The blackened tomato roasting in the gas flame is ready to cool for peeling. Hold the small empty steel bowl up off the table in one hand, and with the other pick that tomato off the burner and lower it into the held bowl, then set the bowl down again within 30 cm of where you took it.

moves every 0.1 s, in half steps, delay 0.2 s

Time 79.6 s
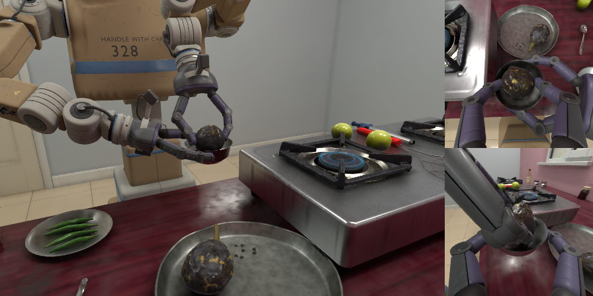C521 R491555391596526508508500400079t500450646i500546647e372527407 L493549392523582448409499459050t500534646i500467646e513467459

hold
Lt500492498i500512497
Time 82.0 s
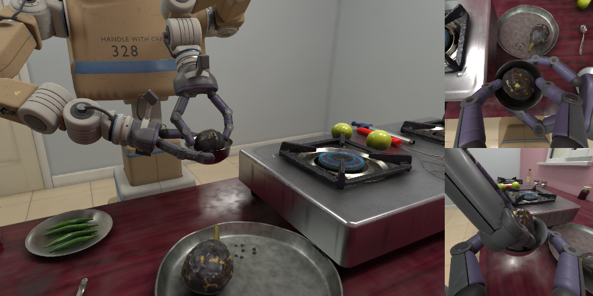C521 R492555391596526508508500400079t500450646i500546647e372527407 L493549392523582448409499459057t500538646i500464646e513467459

hold
Li500485500
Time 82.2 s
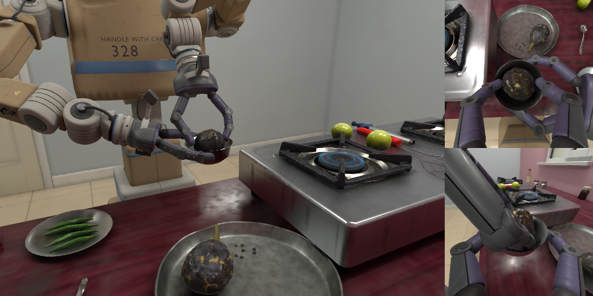C521 R492555391596526508508500400079t500450646i500546647e372527407 L493549392523582448409499459057t500538646i500464646e513467459

Lt500508500
Li500484500
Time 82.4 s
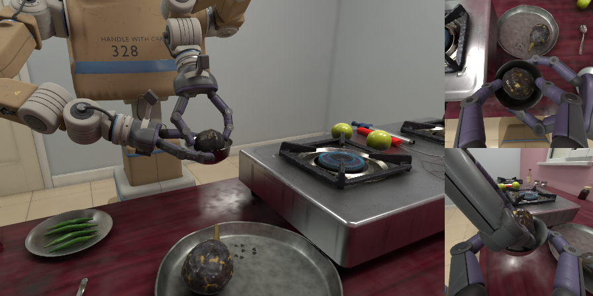C521 R491555391596526508508500400079t500450646i500546647e372527407 L493549392523582448409499459057t500538646i500464646e513467459

Lt500509500
Li500483499
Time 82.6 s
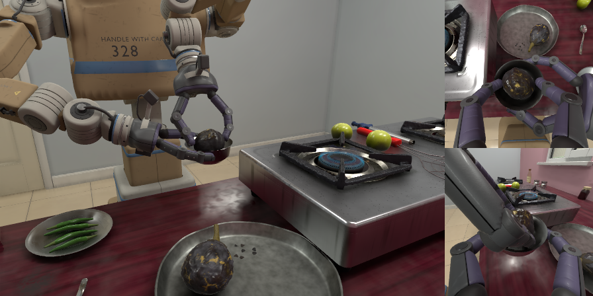C521 R492555391596526508508500400079t500450646i500546647e372527407 L493549392523582448409499459057t500538646i500464646e513467459

Li500482499
L501496504
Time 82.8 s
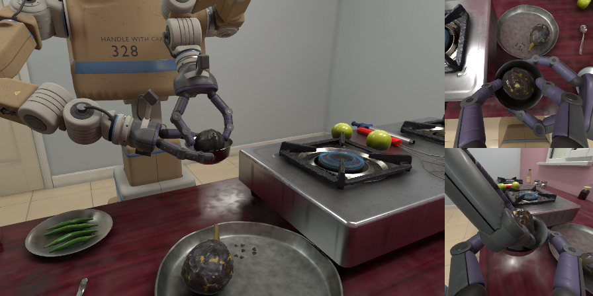C521 R492555391596526508508500400079t500450646i500546647e372527407 L493549392523582448409499459057t500538646i500464646e513467459

L501486504t500509500i500482500
L503472503t500510500i500481500
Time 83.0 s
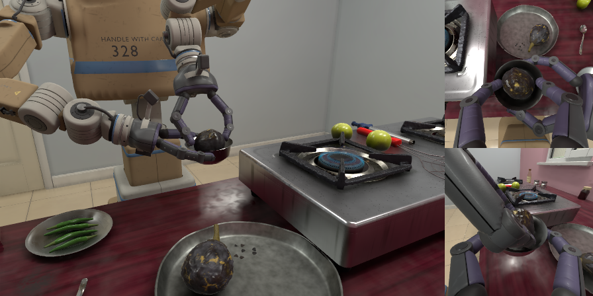C521 R492555391596526508508500400079t500450646i500546647e372527407 L493549392523582447409499459058t500538646i500464646e513467459

L507454502t500503500
L516444503t500495500
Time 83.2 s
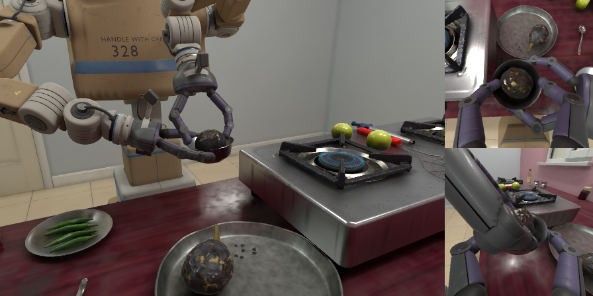C521 R492555391596526508508500400078t500451646i500545647e372527407 L492548392523582447409499459069t500545646i500459647e513467460

R496500501t500521498i500474495 L537448502t500493500i500490499
Rt500520498i500474495 L557462500i500509500
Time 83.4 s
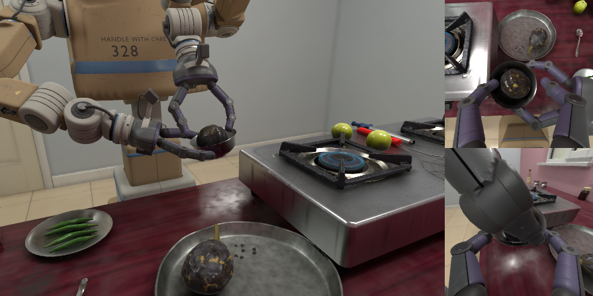C521 R492555391596526508508500400070t500453646i500540647e373527407 L493543392523582447409499459078t500546646i500451647e513464461

L564474497t500497500i500514500
L563482498i500513500
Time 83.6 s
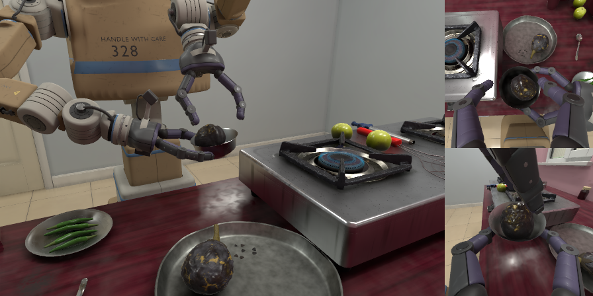C521 R491555391596526508508500400070t500454646i500541647e372527407 L498538392523582448409499459078t500541646i500446646e516461462

L544488500i500507500
L526492502
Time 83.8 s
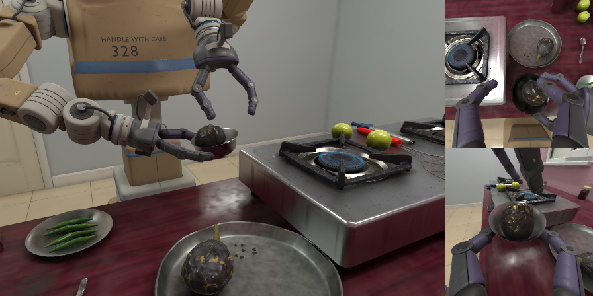C521 R491555391596526508508500400070t500454646i500541647e372527407 L505536391523582448409499459067t500540646i500456646e521459465

L511494502
hold
